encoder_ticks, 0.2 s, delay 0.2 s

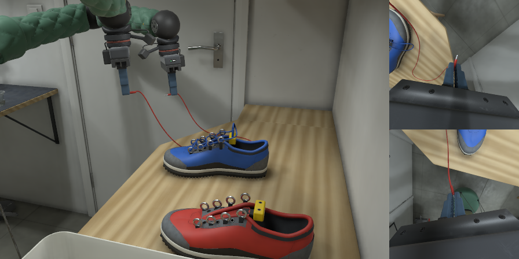R joints 121 0 -105 107 113 -70 80, 529 264 209, 6 -3 -100, 32 -94 5, 4. L joints 120 77 -117 122 -86 84 -112, 625 440 158, 9 -3 -100, -39 92 -6, 4. Torso joints 549. Base. Camera 863 -609 467, -15 91 -38, 99 15 -1
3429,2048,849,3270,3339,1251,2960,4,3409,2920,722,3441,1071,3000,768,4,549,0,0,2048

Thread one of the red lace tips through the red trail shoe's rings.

3496,2050,920,3257,3370,1174,2880,0,3529,3005,784,3493,1134,3119,823,0,548,0,0,2048
